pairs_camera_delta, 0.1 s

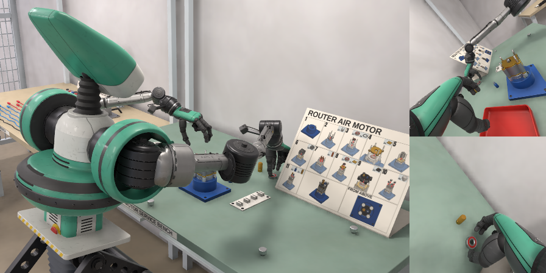R 249 121 1686, 0 94 33, 44 -30 85, 44, tips 15 18 124, 23 76 125, 6 77 125, -10 40 66, -21 39 59. L -27 15 1710, 31 93 21, -86 19 47, 66, tips 15 -6 125, 24 -87 125, 6 -87 125, -9 -40 66, -22 -39 59. Base. Camera 722, 1 -94 -34

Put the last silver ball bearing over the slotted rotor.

R: position x=+0 y=+14 z=+5 rotation rx=+0.0 ry=+0.0 rz=-0.1 grip=+1 thumb thumb_x=+0 thumb_y=-1 thumb_z=+0 index index_x=+0 index_y=+0 index_z=+0 ring ring_x=+0 ring_y=+0 ring_z=+0 little little_x=+0 little_y=+0 little_z=+0 | L: position x=+0 y=+0 z=+0 grip=+1 thumb thumb_x=+0 thumb_y=+0 thumb_z=+0 index index_x=+0 index_y=+0 index_z=+0 middle middle_x=+0 middle_y=+0 middle_z=+0 ring ring_x=+0 ring_y=+0 ring_z=+0 little little_x=+0 little_y=+0 little_z=-1 | base forward=+0 left=+0 turn_left=+0.0
